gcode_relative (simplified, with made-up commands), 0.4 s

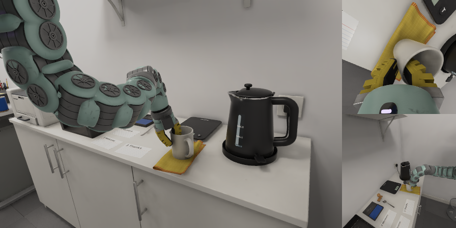R 587 -43 69, 20 -16 -97, 74 -62 26, 4. Camera 69 -407 380, 78 54 -32, 55 -83 -7

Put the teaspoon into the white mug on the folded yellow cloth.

G91 G1 X0.0 Y0.0 Z0.0 A0.0 B0.0 C0.0 S33.0
